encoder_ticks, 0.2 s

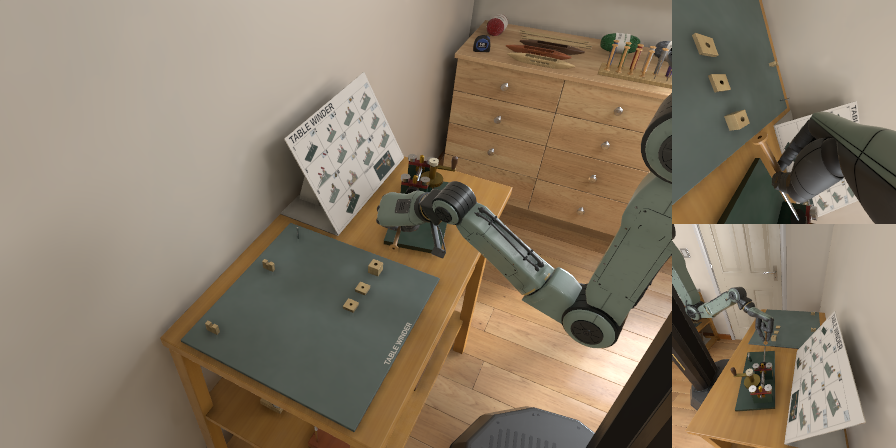R joints 17 -3 122 -14 -70 -33, 532 -210 95, 5 -58 -81, 100 6 2, 0, tips 20 42 148, 22 65 151, 8 54 76, -13 51 68. Torso joints 675. Base. Camera 332 761 976, 26 -70 -66, -94 -34 -2
2244,2012,3430,1891,1256,1668,0,20,42,148,22,65,151,8,54,76,-13,51,68,675,0,0,2048

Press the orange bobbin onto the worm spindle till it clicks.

2245,2001,3419,1886,1278,1676,0,22,53,145,24,53,146,8,53,76,-13,51,68,675,0,0,2048
